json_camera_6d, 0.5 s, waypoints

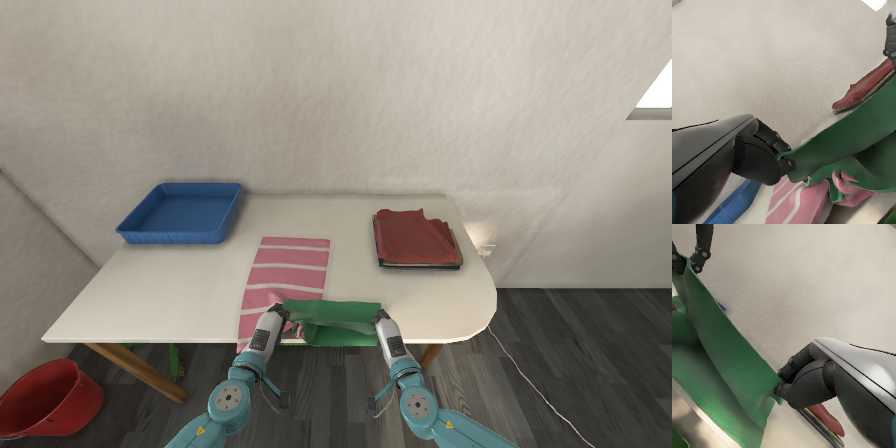R 108 267 666, -11 11 99, -13 -99 9, 0, tips 15 47 121, 21 55 126, 6 54 124. L -135 244 647, 12 11 99, -13 99 -9, 0, tips 17 -46 122, 22 -55 126, 6 -52 123. Base. Head 0 42. Camera 711, 0 -74 -67
{"right": {"position": [0.108, 0.267, 0.666], "rotation": [-0.986, 0.115, -0.124, -0.127, -0.987, 0.094], "gripper": 0.000, "thumb": [0.015, 0.047, 0.121], "index": [0.021, 0.055, 0.126], "middle": [0.006, 0.054, 0.124]}, "left": {"position": [-0.135, 0.244, 0.647], "rotation": [0.984, 0.119, -0.130, -0.131, 0.987, -0.095], "gripper": 0.000, "thumb": [0.017, -0.046, 0.122], "index": [0.022, -0.055, 0.126], "middle": [0.006, -0.052, 0.123]}, "base": [0.000, 0.000, 0.000], "head": [0.000, 0.734]}

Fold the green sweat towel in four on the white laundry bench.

{"right": {"position": [0.107, 0.291, 0.670], "rotation": [-0.985, 0.114, -0.128, -0.127, -0.986, 0.104], "gripper": 0.000, "thumb": [0.020, 0.076, 0.104], "index": [0.019, 0.030, 0.112], "middle": [0.005, 0.044, 0.118]}, "left": {"position": [-0.135, 0.262, 0.647], "rotation": [0.985, 0.116, -0.130, -0.130, 0.986, -0.103], "gripper": 0.000, "thumb": [0.020, -0.076, 0.104], "index": [0.020, -0.030, 0.113], "middle": [0.005, -0.042, 0.118]}, "base": [0.000, -0.001, 0.000], "head": [0.000, 0.735]}
